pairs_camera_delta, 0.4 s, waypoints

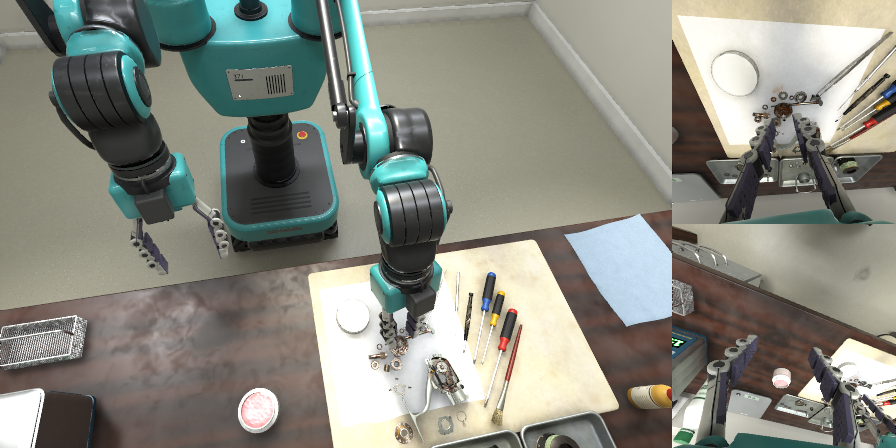R -217 46 528, 3 69 73, 94 -26 21, 76. L 105 172 562, 9 72 69, 91 -35 24, 28. Camera 1436, 4 -49 -87

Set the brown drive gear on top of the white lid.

R: position x=+0 y=+0 z=+0 rotation rx=+0.0 ry=-0.2 rz=+0.1 | L: position x=+2 y=+20 z=+19 rotation rx=+0.1 ry=-0.2 rz=-0.1
